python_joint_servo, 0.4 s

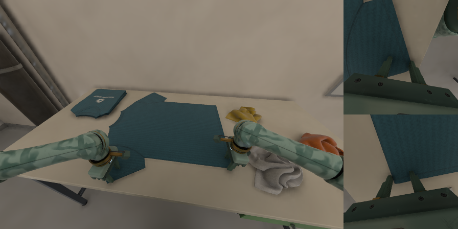R joints 67 46 -74 106 102 -107 3, 459 -218 834, 0 1 -100, 100 -2 0, 46. L joints 51 67 -65 130 97 -104 2, 348 281 834, 0 0 -100, -100 2 0, 45. Torso joints 297. Base. Head 7 40. Camera 166 10 1342, 76 9 -64, 12 -99 0
right.servo_j([1.176, 0.805, -1.290, 1.858, 1.778, -1.875, 0.051])
right.gripper.move(0.046)
left.servo_j([0.895, 1.164, -1.138, 2.271, 1.689, -1.816, 0.034])
left.gripper.move(0.045)
torso.move(0.297)
base.move(0.000, 0.000, 0.000)
head.move(0.122, 0.699)

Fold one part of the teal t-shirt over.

right.servo_j([1.178, 0.791, -1.288, 1.824, 1.780, -1.874, 0.031])
right.gripper.move(0.040)
left.servo_j([0.900, 1.149, -1.137, 2.246, 1.692, -1.819, 0.024])
left.gripper.move(0.040)
head.move(0.125, 0.699)
